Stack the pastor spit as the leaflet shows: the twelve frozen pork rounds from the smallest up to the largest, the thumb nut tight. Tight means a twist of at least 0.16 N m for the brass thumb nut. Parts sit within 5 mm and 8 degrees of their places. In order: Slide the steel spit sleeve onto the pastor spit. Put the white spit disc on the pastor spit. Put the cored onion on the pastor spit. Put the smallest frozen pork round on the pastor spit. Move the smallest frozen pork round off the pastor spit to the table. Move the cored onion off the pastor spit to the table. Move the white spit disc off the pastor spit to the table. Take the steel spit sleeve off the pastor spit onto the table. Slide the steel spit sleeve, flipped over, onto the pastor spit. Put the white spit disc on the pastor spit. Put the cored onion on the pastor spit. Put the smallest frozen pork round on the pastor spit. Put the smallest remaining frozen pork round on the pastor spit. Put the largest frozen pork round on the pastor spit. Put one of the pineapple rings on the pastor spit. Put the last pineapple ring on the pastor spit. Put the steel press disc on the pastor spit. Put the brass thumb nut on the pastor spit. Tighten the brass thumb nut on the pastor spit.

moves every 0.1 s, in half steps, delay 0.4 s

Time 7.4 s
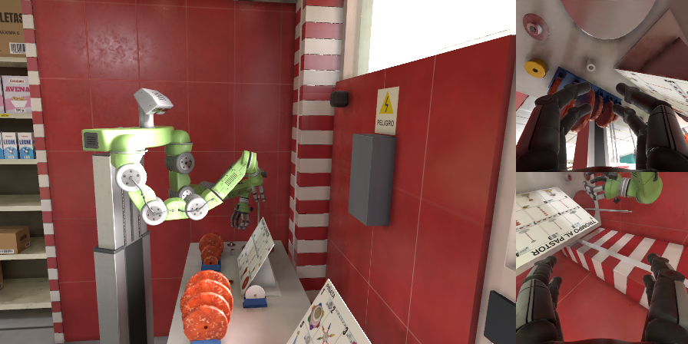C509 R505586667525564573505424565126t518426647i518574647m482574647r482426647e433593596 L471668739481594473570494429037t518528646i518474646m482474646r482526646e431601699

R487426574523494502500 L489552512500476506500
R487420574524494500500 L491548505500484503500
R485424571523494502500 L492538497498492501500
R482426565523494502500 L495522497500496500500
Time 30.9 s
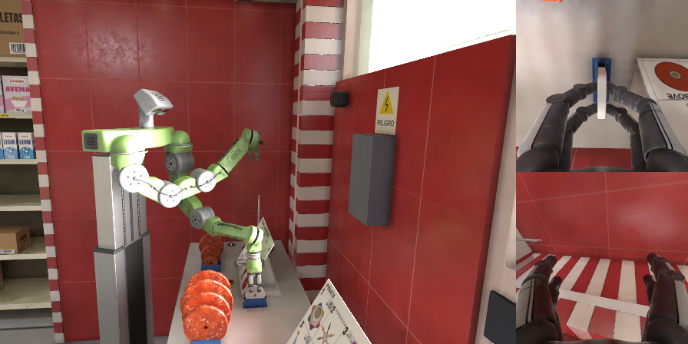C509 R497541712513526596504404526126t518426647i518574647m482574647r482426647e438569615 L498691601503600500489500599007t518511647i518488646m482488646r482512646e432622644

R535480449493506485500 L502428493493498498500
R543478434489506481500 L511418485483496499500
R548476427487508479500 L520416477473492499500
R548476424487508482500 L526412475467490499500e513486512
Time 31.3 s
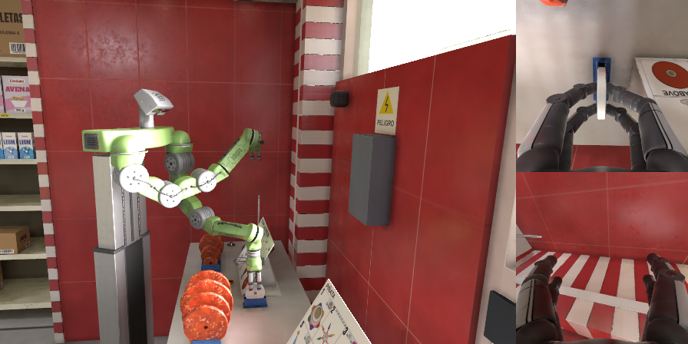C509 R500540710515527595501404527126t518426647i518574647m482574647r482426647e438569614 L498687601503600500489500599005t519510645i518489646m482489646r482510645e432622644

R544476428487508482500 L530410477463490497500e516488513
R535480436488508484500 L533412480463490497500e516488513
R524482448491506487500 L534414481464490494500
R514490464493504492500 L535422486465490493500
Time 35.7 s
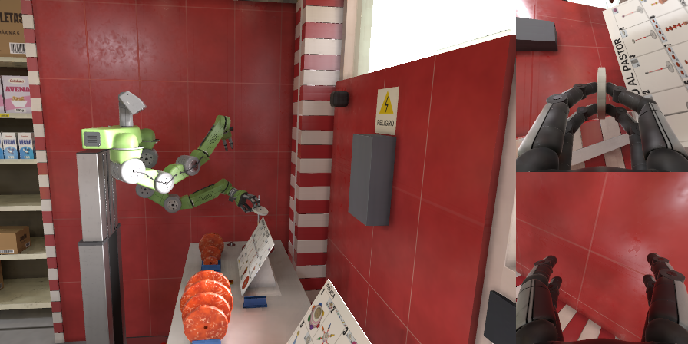C509 R450532765498537593467412534126t518426647i518574647m482574647r482426647e411560664 L498624697576534445472594520005t519509645i518489646m482489646r482510645e378623713

R529488467502512506500 L491488548495486488500
R543482452505516509500 L486482570494484487500
R556478436505520512500 L486480585494482487500t500470481i500543468
R562478428506522513500 L490480593495480485500
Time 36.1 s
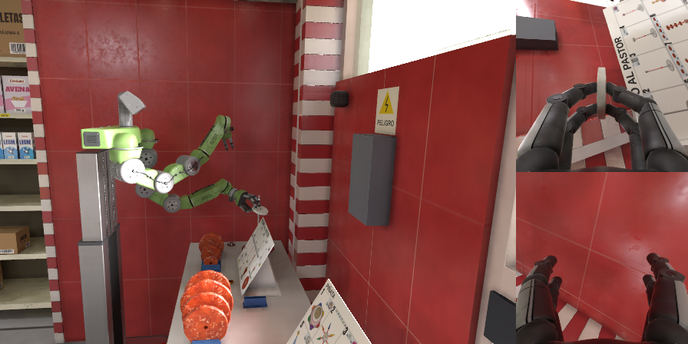C509 R452532763499536593468412534126t518426647i518574647m482574647r482426647e411560664 L498624698578533446473594519005t519509645i518489646m482489646r482510645e377623713

R564478424507522515500 L493480596495480485500
R563480423507522515500 L491480597495480485500
R556476421508522512500 L492482599494480487500
R550476420508522512500 L491484597494482487500
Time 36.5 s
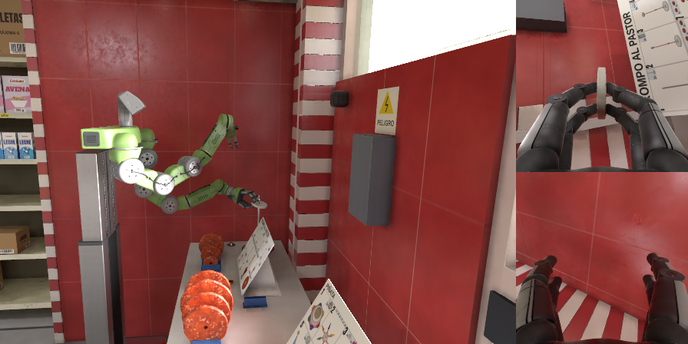C509 R462528753508534594479409535126t518426647i518574647m482574647r482426647e415561659 L496620714586524455480597512005t519510645i518489646m482489646r482510645e373625715

R547478420508522512500 L493484596494482484500
R544480420508522512500 L494488592494480484500
R537482429509520511500 L500494579494480487500
R529484441507516508500 L502500561495482488500
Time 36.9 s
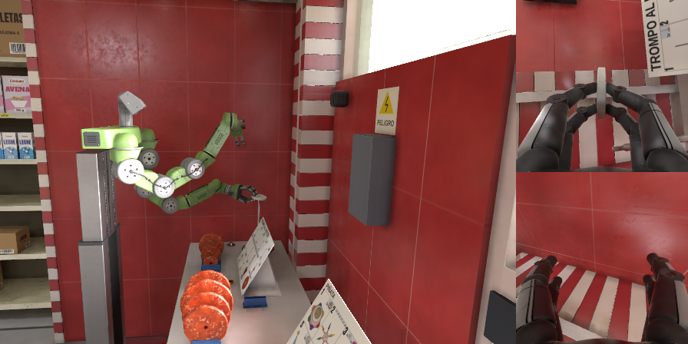C509 R476524737520530593494405532126t518426647i518574647m482574647r482426647e419562650 L495616736594513467488599506005t519510646i518489646m482489646r482510645e371627719

R519490460504510505500 L504504536498486491500
R508492475503506503500 L506508516498490494500
R501496489
R498498494 L499500498
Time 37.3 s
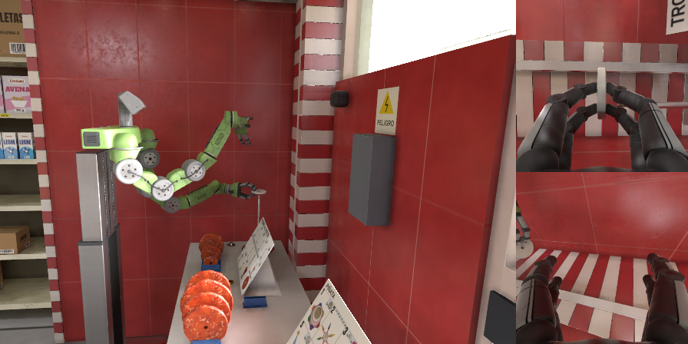C509 R486520721532526591506404526126t518426647i518574647m482574647r482426647e422563642 L495614756598502479498600500005t519510646i518489646m482489646r482510645e372627724

hold
L497498497
hold
hold
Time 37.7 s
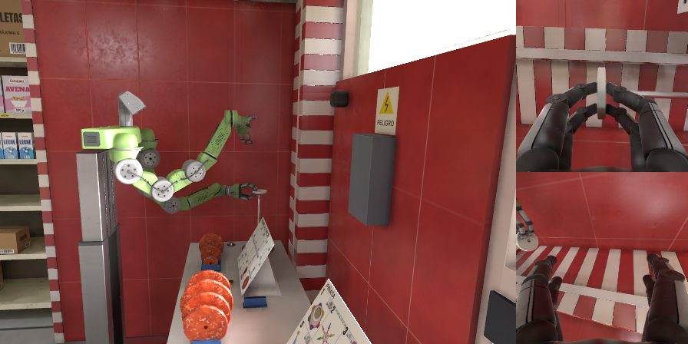C509 R488518717535526590510403524126t518426647i518574647m482574647r482426647e423563639 L496616760599498485502600499005t519510646i518489646m482489646r482510645e372628724

hold
R496498498
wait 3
L496502498502500499500
L493506498503500500500
L492510497
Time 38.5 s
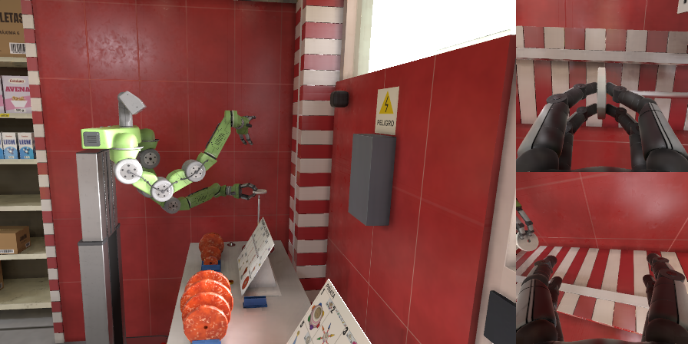C509 R488519717535526590509403524126t518426647i518574647m482574647r482426647e423563639 L496616760599498485502600499005t519510646i518489646m482489646r482510645e372628724

L493512495503500500500
L495514497
L496514498
L499516498
L499516498
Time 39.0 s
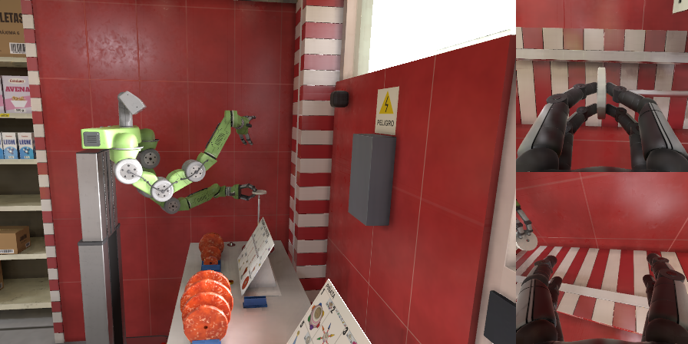C509 R488519717535526590509403524126t518426647i518574647m482574647r482426647e423563639 L495617760599498485502600500005t519510645i518489646m482489646r482510645e371629724

L497512497
L497506497
hold
hold
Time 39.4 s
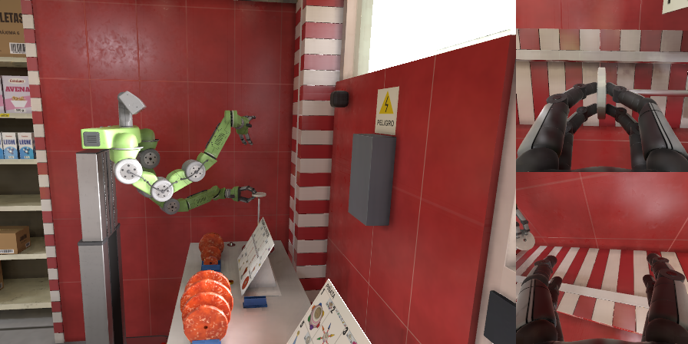C509 R488519717535526590509403524126t518426647i518574647m482574647r482426647e423563639 L495621760599499485502600501005t519510646i518489646m482489646r482510645e371629723

hold
hold
L497502497
L497508497
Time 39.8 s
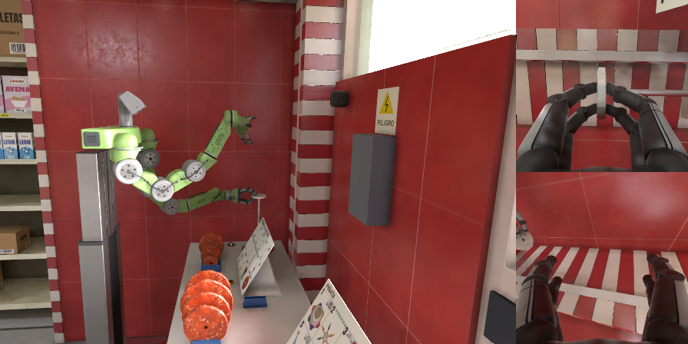C509 R488519717535526590509403524126t518426647i518574647m482574647r482426647e423563639 L495623760599499485502600501005t519510645i518489646m482489646r482510645e370630723

L497516497
L499522498t500477488i500535478m500534479r500467479
L499526498t500492497i500513495m500513495r500487495
L497532497501500502500t500501500i500500501m500500501r500500501
L499554498501500507500t500501500i500499500m500499500r500501500
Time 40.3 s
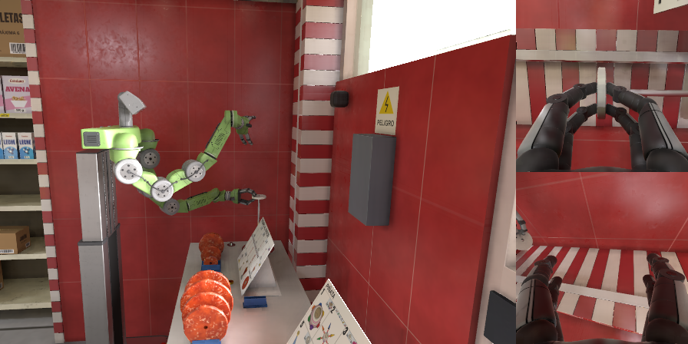C509 R488519717535526590509403524126t518426647i518574647m482574647r482426647e423563639 L495625759599499485502600501005t519510645i518489646m482489646r482510645e370630723

L502570499500500513500t500501499i500499499m500499499r500501499
L503582497503500521500t500501499i500498499m500499499r500501499
L502582496505500527500i500499499
L502580496506500534500t500505500i500496500m500496500r500504500
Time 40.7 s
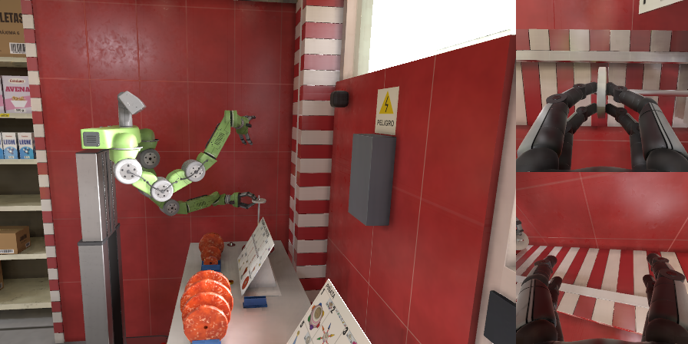C509 R488518717535526590509403524126t518426647i518574647m482574647r482426647e423563639 L495632759599500485501600501009t519512646i518487647m482487647r482512647e370631723

L505578496506500537500r500504500
L505576496506500537500t500505501i500496501m500495501r500505501
L503578497506498537500t500504501i500497501m500496501r500505501
R497500497 L506578498507498536500i500497501r500505501
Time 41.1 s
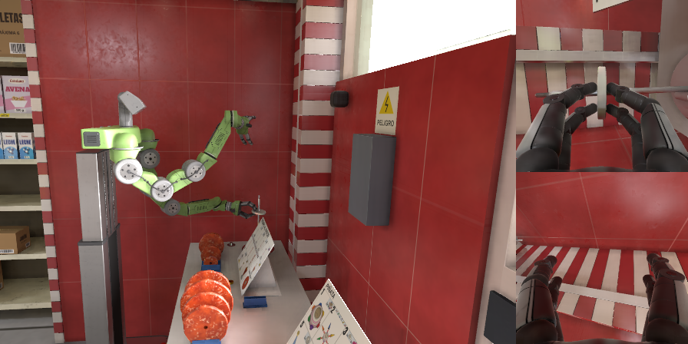C509 R488519717535526590509403524126t518426647i518574647m482574647r482426647e423563639 L495647759598513485487599503012t519513645i518485646m482486646r482514646e371631724

L505580496507500536500t500503500i500497500m500497500r500503500
L505582496506500532500
L503580497504500526500
L500572497503500516500
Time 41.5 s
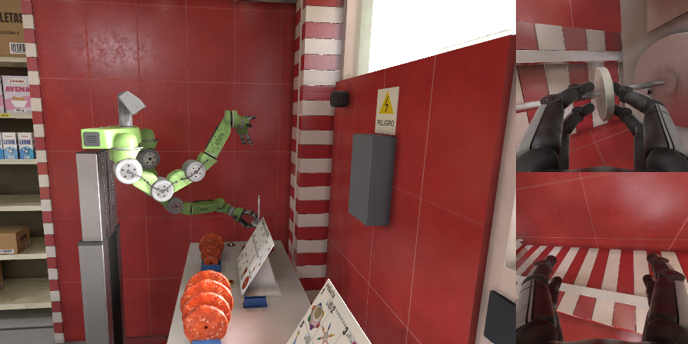C509 R488519717535526590509403524126t518426647i518574647m482574647r482426647e423563639 L497668759590542486459591507023t519520646i518481646m482481647r482520647e376629725

L499558498502500509500
L497542497
L496524498
L489512499
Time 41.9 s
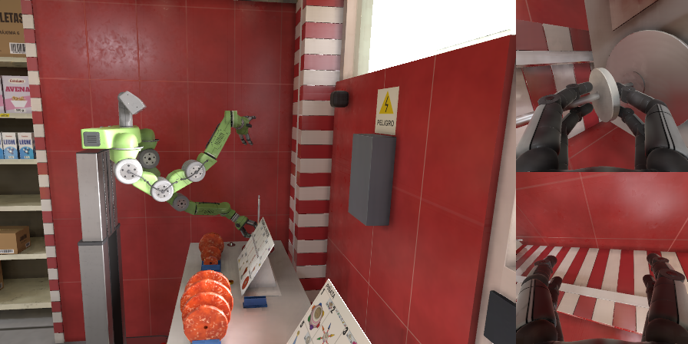C509 R488519717535526590509403524126t518426647i518574647m482574647r482426647e423563639 L498686759579560487441580510028t519522646i518479646m482479647r482522647e384626728

L484504500
L482504500
L483506502
L482510500
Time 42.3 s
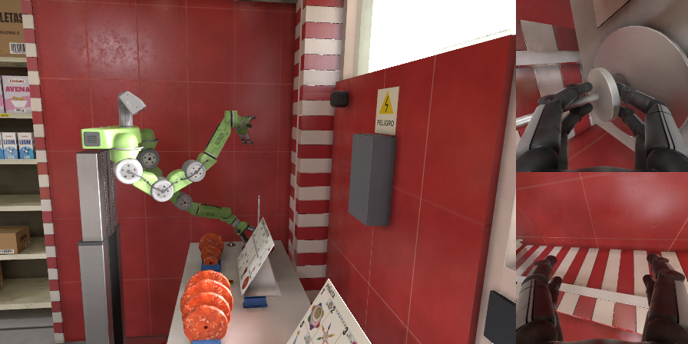C509 R488519717535526590509403524126t518426647i518574647m482574647r482426647e423563639 L497695759578562488439579511028t519522646i518478646m482478647r482522647e388624730

L482510500
L470500502
L459490504
L460484503
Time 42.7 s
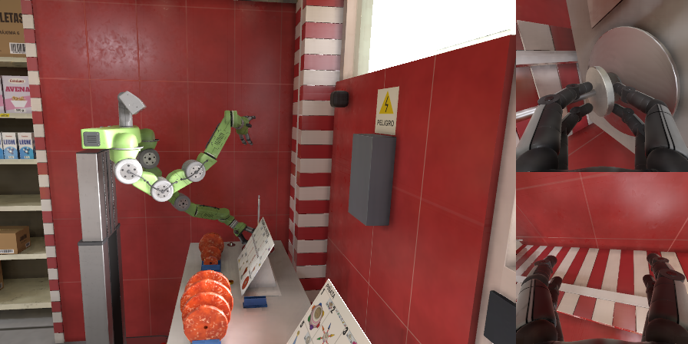C509 R488519717535526590509403524126t518426647i518574647m482574647r482426647e423563639 L494697760578562488439579511028t519522646i518478646m482478647r482522647e386626730

L470482502
L484486500
hold
hold
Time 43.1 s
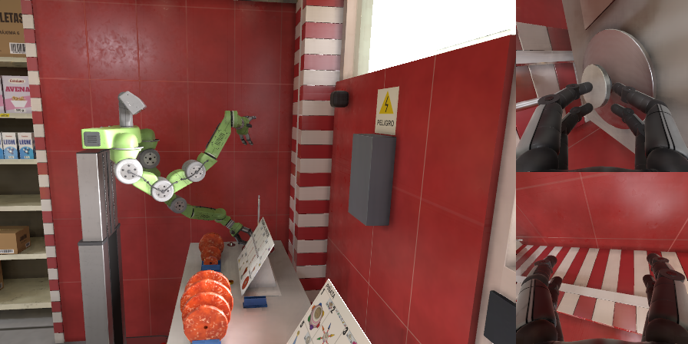C509 R488519717535526590509403524126t518426647i518574647m482574647r482426647e423563639 L487697761577562488439578511028t519522646i518478646m482478647r482522647e380629728

hold
hold
hold
hold
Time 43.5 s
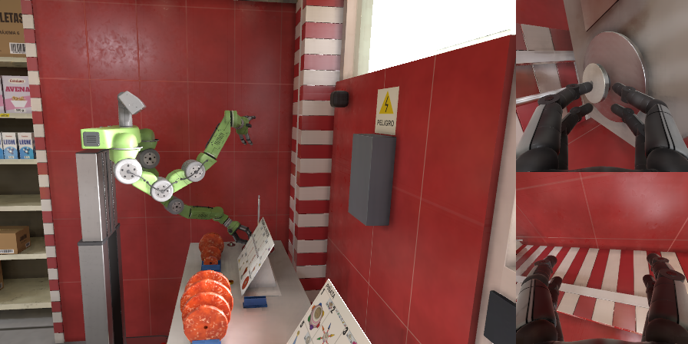C509 R488519717535526590509403524126t518426647i518574647m482574647r482426647e423563639 L485695761578562488439578511028t519522646i518478646m482478647r482522647e376630727

L497498500
L497498500
hold
R497498497
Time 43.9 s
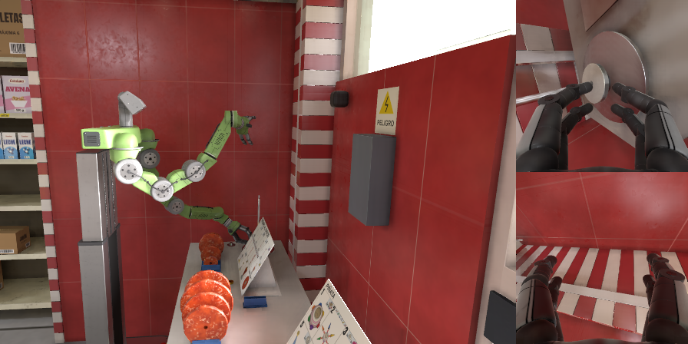C509 R488519717535526590509403524126t518426647i518574647m482574647r482426647e423563639 L485695761578562488439579511028t519522646i518478646m482478647r482522647e376630727

hold
L493490495503502500500
L485480495506504500500
L478468477510512502500t500506500i500494500m500494500r500506500
L474454448517520504500t500511500i500488500m500488500r500511500
